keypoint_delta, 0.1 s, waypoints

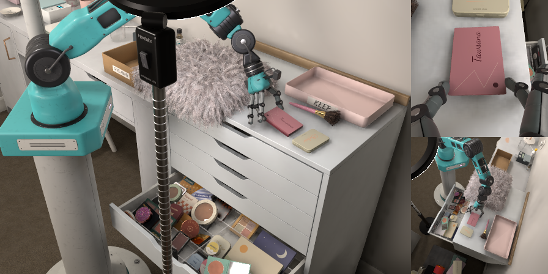R 202 710 1136, 39 83 -39, -70 -1 -72, 68, tips 0 -45 122, 19 76 117, 0 38 123, -19 77 116. Camera 1193, 0 58 82, 100 0 0

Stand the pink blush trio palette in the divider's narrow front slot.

R507470493489501490509502513t500504500i500503498m500494500r500500500
